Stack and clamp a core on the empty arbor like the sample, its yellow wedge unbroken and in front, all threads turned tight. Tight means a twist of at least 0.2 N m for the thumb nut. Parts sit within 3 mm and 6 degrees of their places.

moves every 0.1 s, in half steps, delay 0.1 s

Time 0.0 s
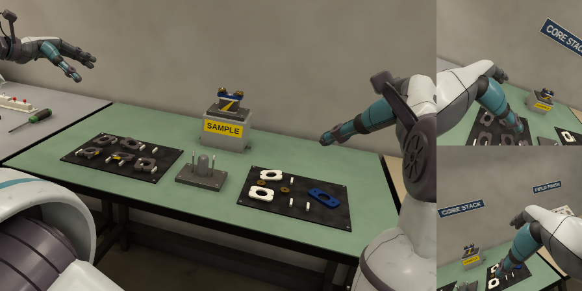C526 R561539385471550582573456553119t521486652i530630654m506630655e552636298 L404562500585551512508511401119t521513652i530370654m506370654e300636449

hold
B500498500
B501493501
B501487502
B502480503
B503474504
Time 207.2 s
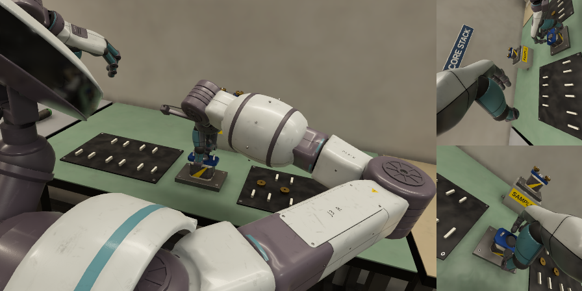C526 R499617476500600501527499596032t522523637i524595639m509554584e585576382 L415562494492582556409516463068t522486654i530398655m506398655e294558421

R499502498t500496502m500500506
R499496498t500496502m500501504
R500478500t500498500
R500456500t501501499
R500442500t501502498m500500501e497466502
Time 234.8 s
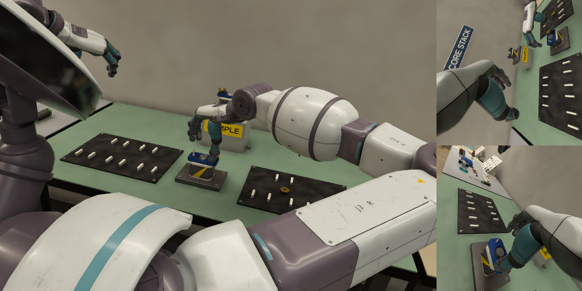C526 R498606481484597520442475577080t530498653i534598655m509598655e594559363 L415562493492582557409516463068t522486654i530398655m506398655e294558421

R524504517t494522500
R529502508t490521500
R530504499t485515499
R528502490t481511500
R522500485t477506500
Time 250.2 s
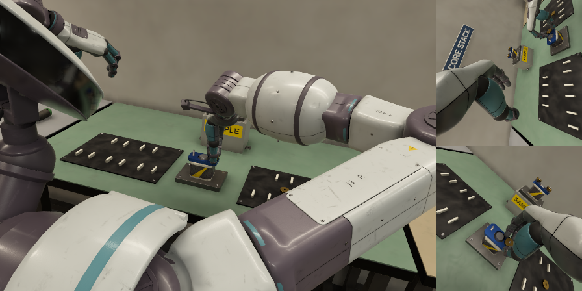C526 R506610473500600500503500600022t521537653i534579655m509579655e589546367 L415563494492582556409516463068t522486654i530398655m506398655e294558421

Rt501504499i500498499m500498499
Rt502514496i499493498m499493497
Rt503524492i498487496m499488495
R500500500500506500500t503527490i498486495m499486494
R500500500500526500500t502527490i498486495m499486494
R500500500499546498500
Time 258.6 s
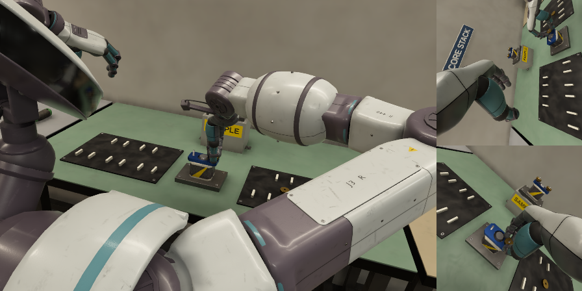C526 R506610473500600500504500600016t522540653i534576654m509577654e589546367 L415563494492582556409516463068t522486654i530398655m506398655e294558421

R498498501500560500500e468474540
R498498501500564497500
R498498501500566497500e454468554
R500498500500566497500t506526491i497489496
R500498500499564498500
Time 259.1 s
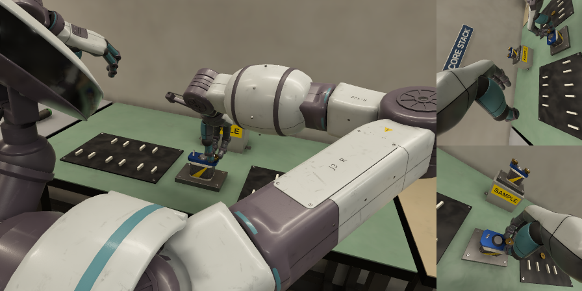C526 R506610473500600500553500585015t519540653i534574654m509577654e581541378 L415563494491582556409516463068t522486654i530398655m506398655e294558421

R500498500499562498500t507524492i497490497m500487495e453486553
R499498498500556497500
R500498497500548497500t508523492e461488538
R500498497499528498500
Rt508522493i498490496m499487494
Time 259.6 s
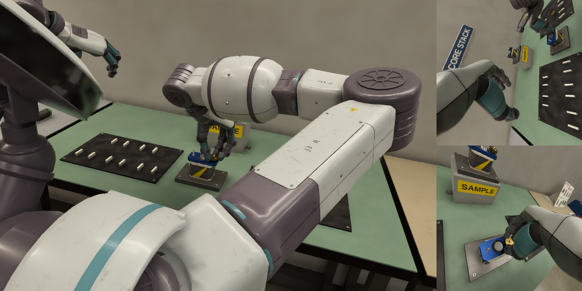C526 R506610473500600501588500547016t519540653i534575654m509577655e571538389 L415563494491582556409516463068t522486654i530398655m506398655e294558421

R500498497499502498500t507521493
Rt507521493
Rt505516495i498492497m499491496
Rt502505499i499497500m500497499
R502498499498498501500t500499500i500501500m501500500
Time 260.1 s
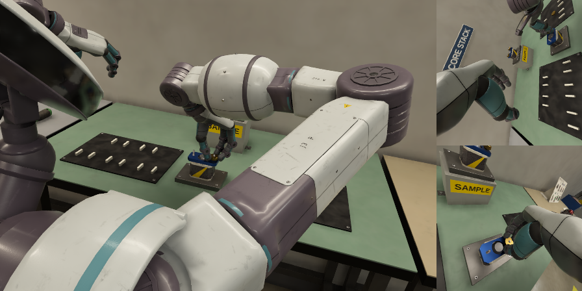C526 R506610473501600500590499543016t520540653i535575654m509577655e569538391 L415563494492582556409516463068t522486654i530398655m506398655e294558421

R502496499m500501500
R500496497500492500500t500499500
R499496498500460500500i500501500m500501500
R500498500498422501500t500497500i499502500m500503500e554508439
R502498499498404501500t500496500i499504500m500504500
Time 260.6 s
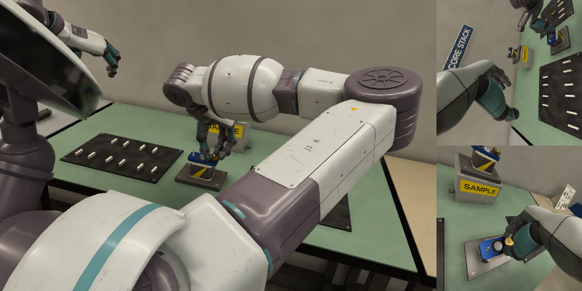C526 R506610473501600499580500560021t520538653i535578655m509580655e572538388 L415563494492582556409516463068t522486654i530398655m506398655e294558421

R503498498500400503500m500504500e573528414
R502502499501400504500t501498500m500501500
R500504500501406504500m500499499e555542431
R500504500502438503500
Rt501500500
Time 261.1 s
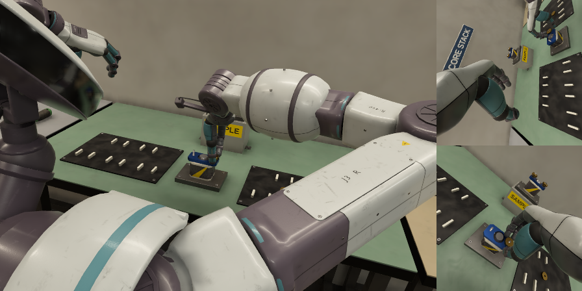C526 R506610473502600499508501600028t520534653i534581655m509582655e587545370 L415562494492582556409516463068t522486654i530398655m506398655e294558421

hold
hold
hold
hold
R503502500t500503500i500497500m500497500
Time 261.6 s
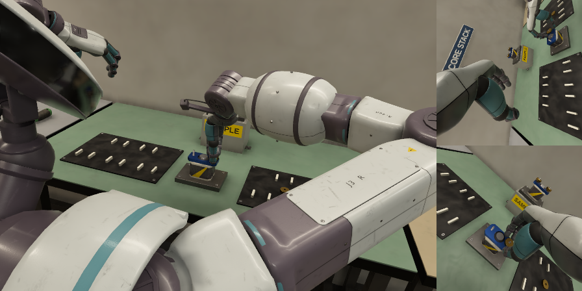C526 R506610473500600500503500600027t521534653i534581655m509582654e589547367 L415563494492582556409516463068t522486654i530398655m506398655e294557421

R503502500t500504500i500495500m500496500
R503502500t500504500i500495500m500496500
Rt500504500i500495500m500496500
Rt500499500i500498500m500495500
Rt501504499i499497499m500498499
Rt502515496i498492497m500494497
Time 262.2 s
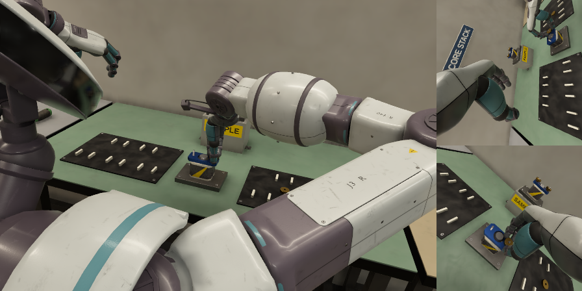C526 R506610473500600500503500600020t521537653i534576655m509577655e589547367 L415563494492582556409516463068t522486654i530398655m506398655e294557421

R500500500500504500500t503526492i498488496m499490495
R502500499500524500500t503529490i498486495m499488495
R500500500500546500500i498485495m499488495e475476530
R498500501499560498500
R498498501499566498500m499487495
R498498501500566497500i497488496e458476554
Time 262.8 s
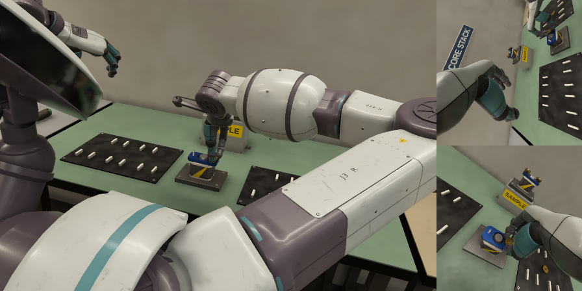C526 R506610473500600500531500595015t518540653i535574654m509577654e585544372 L415563494492582556409516463068t522486654i530398655m506398655e294558421

R500498500500566497500t509525491
R500498500500564497500t510524492i497490497m500487495e451476554
R502498499499562498500t511523493m500488495
R502498499499556498500t511522493
R502498499499548498500t511521493i497490496e460488539
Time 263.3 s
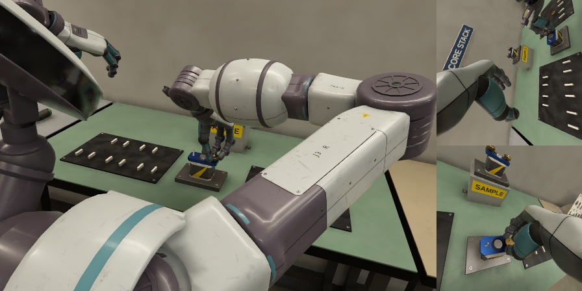C526 R506610473499600500578500562014t516541652i535573654m509577654e574539385 L415563494491582556409516463068t522486654i530398655m506398655e294558421

R502498499499530498500t511520494i497491496m499489495
R500498497t511519494
R500498497499502498500t512519494i497492497
Ri497491497
Rt511521493i497489496
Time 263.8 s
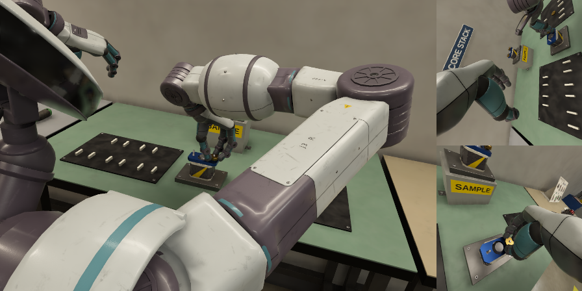C526 R506610473500600500590500543014t518541652i535574654m508577654e569538391 L415563494492582556409516463068t522486654i530398655m506398655e294558421

Rt508516495i497491497m500491496
Rt502505499i499497499m500497499
R502498499500500500500t499500500i500501500m500501500
R502496499t500499500
R502496499500492500500i500501500
R502496499498458501500t501500500i500501500m500501500
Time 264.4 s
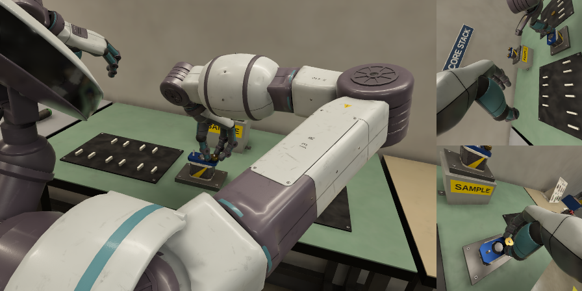C526 R506610473501600500590500544019t518538653i536576655m508578654e569537391 L415563494492582556409516463068t522486654i530398655m506398655e294558421

R502498499498422501500t501498500i500502500m500503500e558514438
R502498499500404503500t500496500i500504500m500504500
R502500499501400502500e571528416
R502504499500400503500t501498500i499503500m500501500
R500504500500406503500t502500500i499502500e555536428
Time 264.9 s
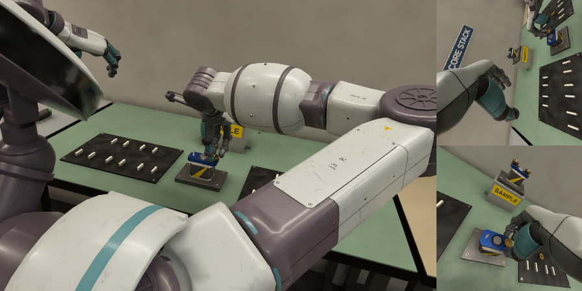C526 R506610473502600499538500592026t518534653i535580655m508582654e582541377 L415563494492582556409516463068t522486654i530398655m506398655e294558421

R500502500502438503500m501499500
Rt502500500i499501500
Rm501500500
hold
hold
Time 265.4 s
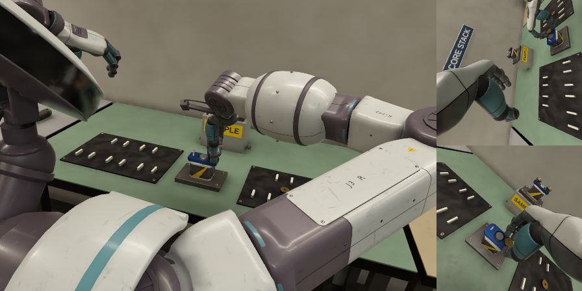C526 R506610473501600500503500600027t521534653i534581655m509581654e589546367 L415563494492582556409516463068t522486654i530398655m506398655e294558421

hold
R503500500t500502500i500497500m500497500
Rt500506500i500495500m500495500
R502502499t500504500i500495500m500495500
Rt500499500i500495500m500495500
Rt501500500i500499500m500499500
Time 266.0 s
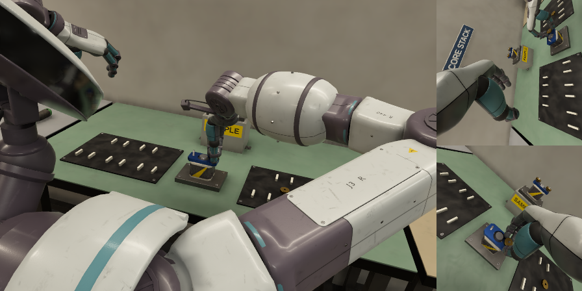C526 R506610473500600500503500600020t521537653i534577655m509578655e589547367 L415563494492582556409516463068t522486654i530398655m506398655e294558421

Rt501511497i499495498m500495497
Rt502522493i498490496m499491495
R500500500498504501500t503529490i498487495m499487494
R500498500500524500500t503527491
R500498500500546500500i498487496
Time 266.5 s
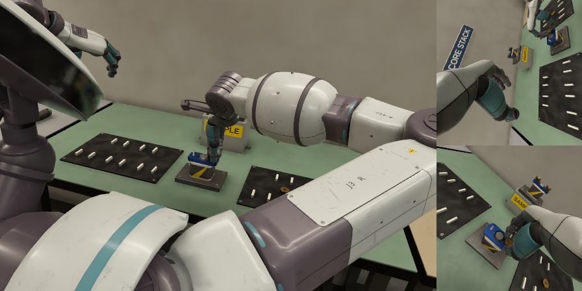C526 R506610473500600500506500600016t521539652i534575654m509576653e589547367 L415563494492582556409516463068t522486654i530398655m506398655e294558421

R498498501500560500500e467470542
R498498501500566497500
R498498501500566497500
R500498500500566497500t510525491i497490496m499486494e452476556
R502498499499564498500
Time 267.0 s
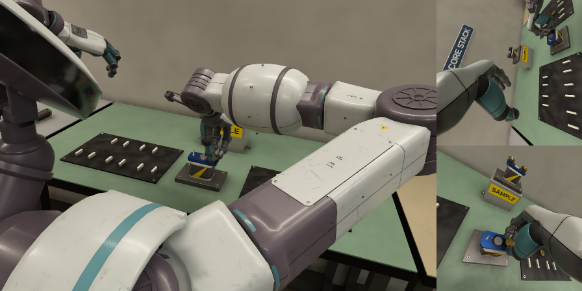C526 R506610473499600500557500582014t513541652i534573654m509578654e581542378 L415563494491582556409516463068t522486654i530398655m506398655e294558421

R500498497499562498500t514524492
R499498498499556498500t515523493m499487495e456488548
R500498497500548497500
R500498497499530496500
R502498496499514498500
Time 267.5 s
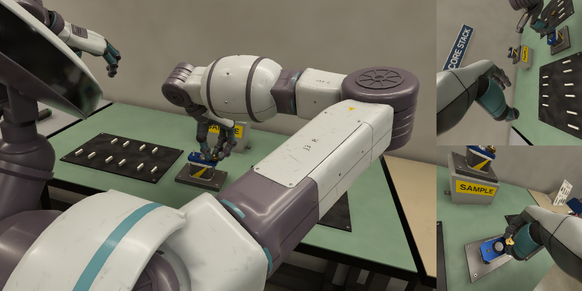C526 R506610473500600501589500546014t517541652i535574654m508578655e571538389 L415563494492582556409516463068t522486654i530398655m506398655e294558421

Rt512522492m500485493
hold
Rt510516495i498492497m500489495
R502498496499500498500t503506499i499497499m499496499
R502498499t499500500i500501500m499500500
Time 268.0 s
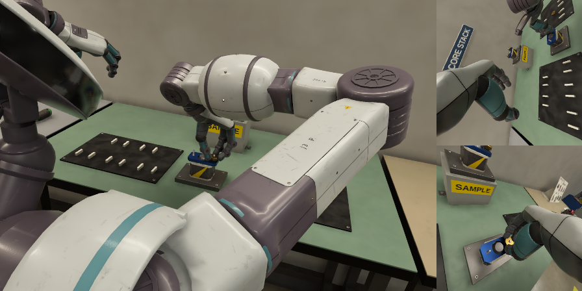C526 R506610473500600500590500543015t517541652i535574654m509578655e569538391 L415563494492582556409516463068t522486654i530398655m506398655e294558421

R502498499500500500500t500499500m499500500
R500496497500492500500i499501500m500501500
R502496499498460501500t501500500e530498466
R502498499498424501500t500498500i500502500m500503500
R500500497500404503500t500497500i500503500m500504500e570522421
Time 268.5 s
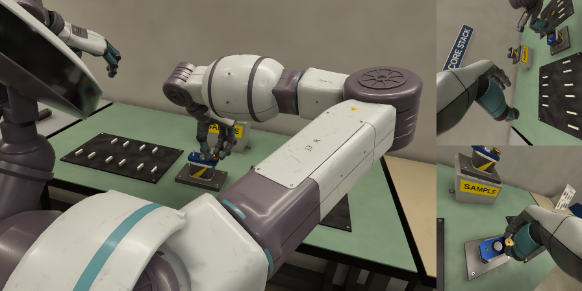C526 R506610473501600499580500560020t517539652i535577654m508580655e571538388 L415563494492582556409516463068t522486654i530398655m506398655e294558421

R502502499500398503500t500497500m500503500
R502502499500400503500t501498500m500501500e566538419
R500504500501406504500t503499500i499501500m500499499
R500500500502438503500t503499501i499501500m501499499e536524451
R501500502502474503500t503499501i499501500
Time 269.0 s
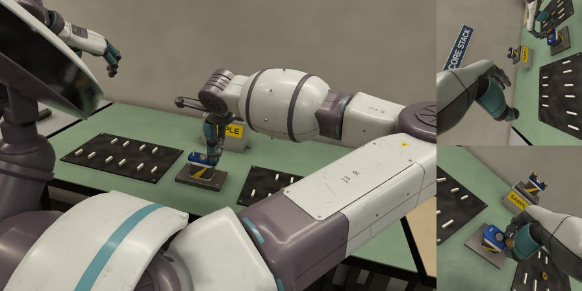C526 R506610473501600499508501600026t518535652i534580654m508582655e587546370 L415563494492582556409516463068t522486654i530398655m506398655e294558421

Ri500501500
Ri500501500
R500500500t501500500
hold
R502500499t501503500i500497500m500497500
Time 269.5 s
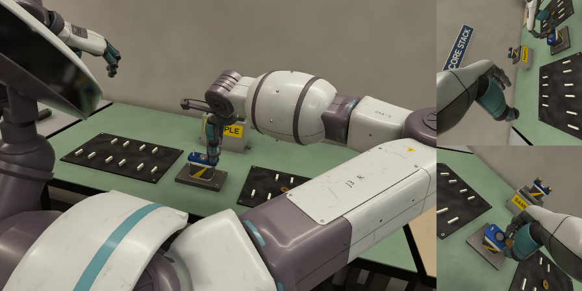C526 R506610473500600500503500600027t521534653i534581654m509582654e589547368 L415563494492582556409516463068t522486654i530398655m506398655e294558421

R503502498t500505500i500496500m500495500
R504502499i500496500
Rt500504500i500496500m500495500
Rt500500499i499500500m500499500
Rt501510497i499496499m499496498
Rt502521493i498491497m499491496
Rt503529490i498487495m499487494
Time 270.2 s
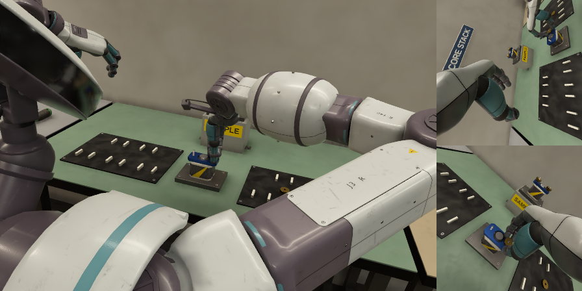C526 R506610473500600500503500600018t522538653i533577654m509577654e589547367 L415563494492582556409516463068t522486654i530398655m506398655e294558421

R502500499500512500500
R502500499500534500500i498487496
R500500500502554499500e473474534
R498498501502564499500
R498498501500566497500
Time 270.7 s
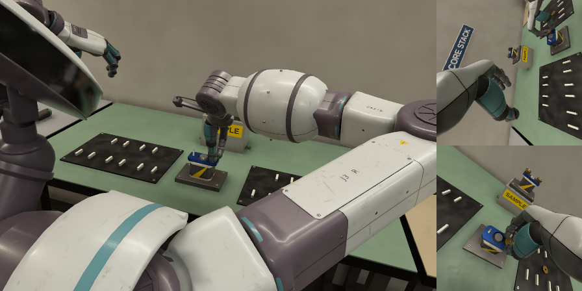C526 R506610473500600500530500595015t518541652i534576654m509577654e587545371 L415563494492582556409516463068t522486654i530398655m506398655e294558421

R500498500499566498500e457478555
R502498499499566498500t511526491i498490496m499485494
R503498498500564497500e451480554
R503498498500560497500t514524492
R502498496499554498500e456488545
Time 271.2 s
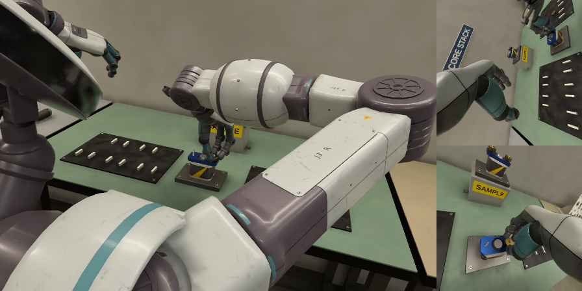C526 R506610473500600501577500563014t514542652i535575654m509577654e576540384 L415563494492582556409516463068t522486654i530398655m506398655e294558421

R500500497499542498500t515523492i496488496m500488495
R499500498498522497500
Rt515523492m500492496
Rt515522493m499493497
Rt516521493
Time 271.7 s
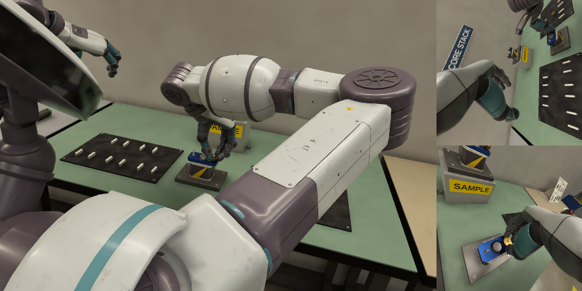C526 R506610472500600500590500544012t515543651i534577655m509573653e570539390 L415563494492582556409516463068t522486654i530398655m506398655e294558421

Rt509512497i498492497m500496498
R497502502500500500500t501501500i500499500m501500500
R498500504t499500500i500500499m501501500
Rt500499500i500501500
R497498502500482500500m500500499
R497498502498444501500t501499500i500501500m500501500e539500456
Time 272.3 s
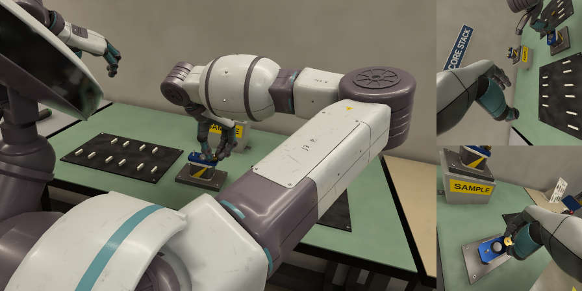C526 R506610473501600499589500545016t513541652i535579654m509575653e570539390 L415563494492582556409516463068t522486654i530398655m506398655e294558421

R498498501500412503500t502496500i500504500m500503500
R500498500500400503500m500503500e571524419
R500502500500402503500i500502500
R500504500501404504500t500499500i500499500m500501499e560540424
R500504500501418504500
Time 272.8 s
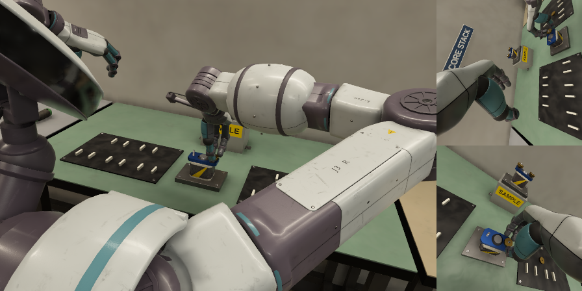C526 R506610473502600498531501595024t515537652i535583655m509580653e583542376 L415562494492582556409516463068t522486654i530398655m506398655e294558421

R502500499502454503500
hold
Rm500500501
R498500501500500503500m500499501
hold
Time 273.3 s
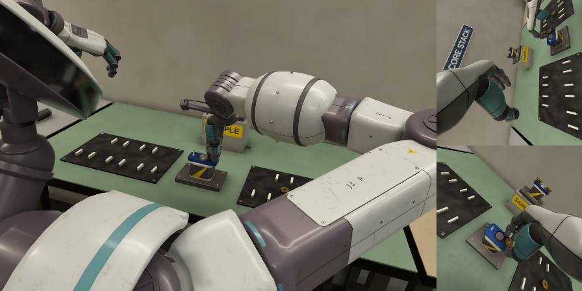C526 R506610473501600500503500600024t515537652i535582655m509580653e589547368 L415563494492582556409516463068t522486654i530398655m506398655e294558421

hold
R503502500t506500501i499497500m500502501
R504502502t506502501i499495500
R503502500i499495500
Rt502499501i500495500
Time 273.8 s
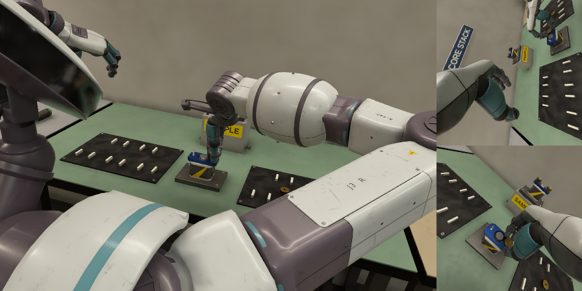C526 R506610473500600500503500600023t520537653i534578655m509581654e590548367 L415563494492582556409516463068t522486654i530398655m506398655e294558421

Rt501500500i500499500
Rt501509498i499496499m500496499
R500500500500502500500t502518495i498492497m500492497
R500500500500506500500t502516495
R501500502500524500500t502515495i499492497e487486516
R500500500500546500500t502517495i499491497m499494498
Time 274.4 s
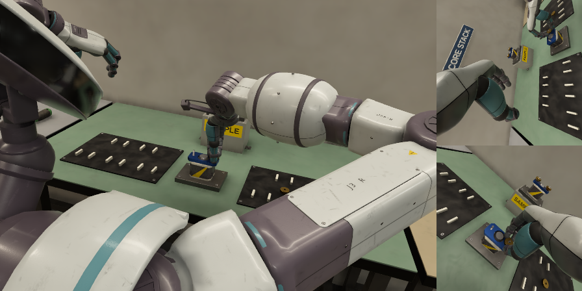C526 R506610473500600500505500600017t521539653i534576654m509578653e589548367 L415563494492582556409516463068t522486654i530398655m506398655e294558421

R498498501500560497500t503520493i498490496m499493497
R498498501500566497500t505518495i498491497e462468548
R500498503500566497500t507519494i498490497m500492497
R500496500500566497500t510522493i498490497m500490496
R500498500500564497500t511525492i497489496m500489496e452480556
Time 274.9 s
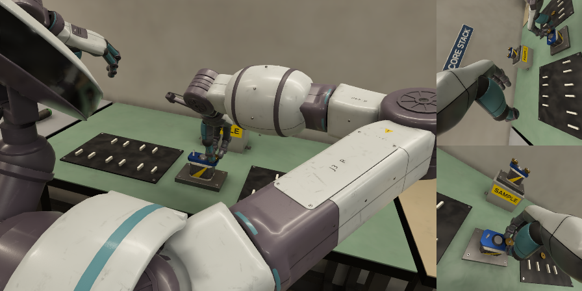C526 R506610473499600500552500585015t515541652i534574654m508578653e581542377 L415563494492582556409516463068t522486654i530398655m506398655e294558421

R503498500499562498500t511524492
R504498499499556498500m499487495e456484545
R505498496498550497500m499486494
R505498493499532498500
hold
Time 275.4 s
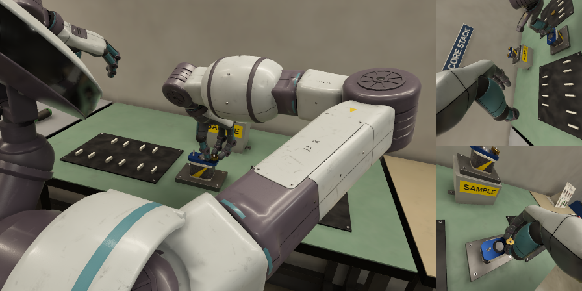C526 R505610474500600500588500548015t518541652i534572653m509580654e571539390 L414563494492582556409516463068t522486654i530398655m506398655e294558421

hold
hold
Rt508518494i498493497m499489495
R506500495499502498500t503506498i499498499m500496498
Rt500499500i500501500m500501500
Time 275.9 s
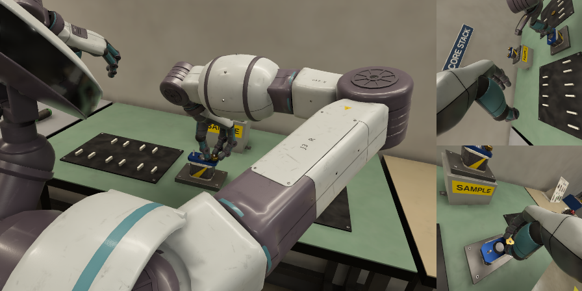C526 R505610474500600500590500544015t518541652i534573653m508580654e570539391 L415563494492582556409516463068t522486654i530398655m506398655e294558421

hold
R503500495m500501500
Rt500501500i499500500m500502501
Rt500499499i499501499m500504500
Rt501495500i499506500m500504500
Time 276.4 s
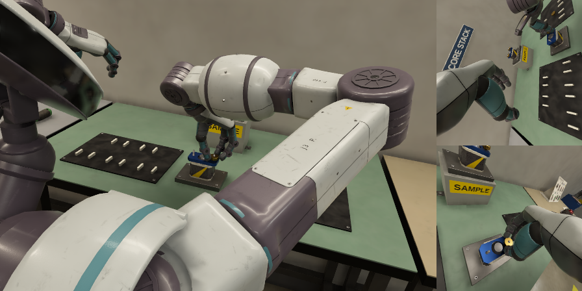C526 R506610473500600500591500542021t518538652i535577654m509582655e569539391 L415563494492582556409516463068t522486654i530398655m506398655e294558421

Rt502493500i499507500
Rt503495501i499507501m501500500
Ri500503501
Rm500499500
Ri500499500
hold
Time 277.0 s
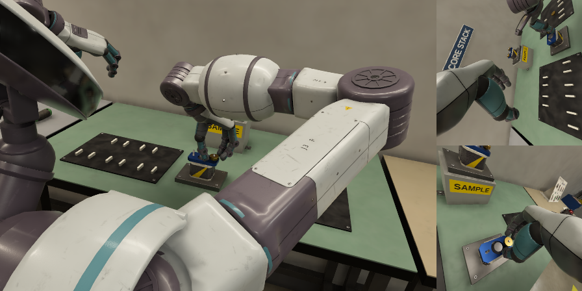C526 R506610473500600500590500543032t521532653i534584655m509584654e569539391 L415563494492582556409516463068t522486654i530398655m506398655e294558421

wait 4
R500498500
R500496500500492500500
R501496502500460500500
R502498499498424501500e554508439
R503500498498404501500
R503500498500400503500e571528416
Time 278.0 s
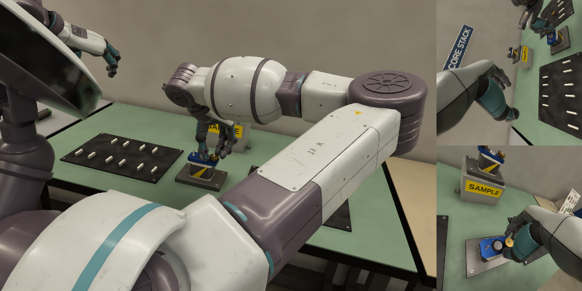C526 R506610473501600499575500566032t521532653i534584655m509584654e575539385 L415563494492582556409516463068t522486654i530398655m506398655e294558421

R502502499500400503500
R500500500502406503500e555540428
R502502499507438502500
R502504499510476503500
R500504500508496504500
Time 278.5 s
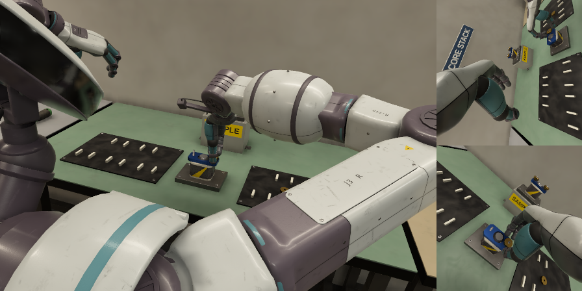C526 R506610473502600501506499600032t521532653i534584655m509584654e589547368 L415563494492582556409516463068t522486654i530398655m506398655e294558421

R500502500
hold
R500500500500500500500
hold
hold
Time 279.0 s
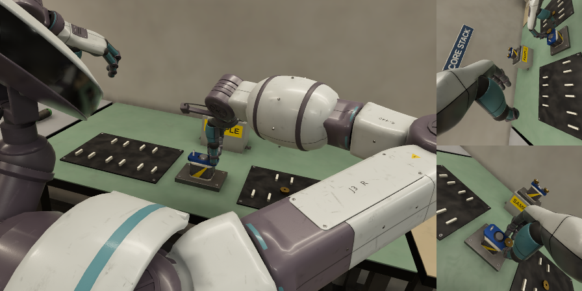C526 R506610473500600504504496600032t521532653i534584655m509584654e590549366 L415563494492582556409516463068t522486654i530398655m506398655e294558421

Ri500499500m500499500
R502500499t500504500i500495500m500496500
Rt500508500i500492500m500492500
Rt500510500i500493500m500490500
Rt500505500i500495500m500495500
Rt501502499i500498499m500499499
